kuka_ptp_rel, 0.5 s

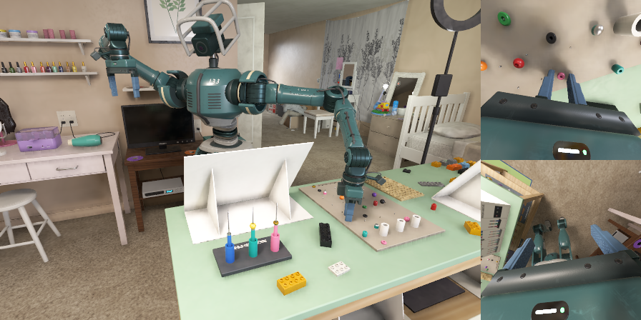R joints 138 43 -107 106 -53 97 -120, 377 -177 404, 0 0 -100, 0 -100 0, 110. L joints 94 103 -124 82 93 -61 -100, 233 651 23, 0 0 -100, 98 20 0, 26. Torso joints 397. Base. Camera 1072 675 504, -83 -43 -35, -46 89 -1

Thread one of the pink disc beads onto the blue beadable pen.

L: PTP_REL {A1 0.01, A2 0.26, A3 0.72, A4 0.22, A5 -0.28, A6 -0.71, A7 0.07}
L: GRIP(0.0)
